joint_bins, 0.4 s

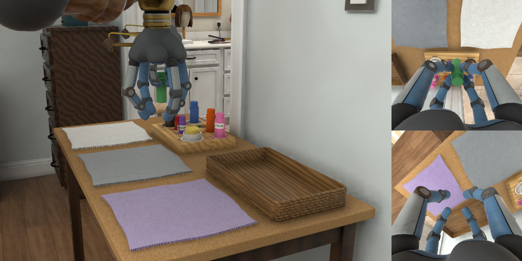R joints 78 58 -106 128 56 -98 42, 479 -295 189, 0 0 -100, 98 18 0, 49, tips 0 -35 179, 35 0 179, 0 34 179, -35 0 179. L joints -72 67 97 103 -66 -89 -78, 615 59 194, -1 0 -100, -71 70 1, 26, tips 0 24 179, 22 0 178, 0 -22 179, -24 0 179. Torso joints 506. Base. Camera 161 -1192 408, 40 88 -27, 91 -42 0

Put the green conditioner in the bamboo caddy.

128 128 129 129 129 128 128 64 128 128 128 128 128 128 128 128 128 128 128 128 155 131 116 93 122 132 138 15 128 128 128 128 128 128 128 128 128 128 128 128 127 128 128 128
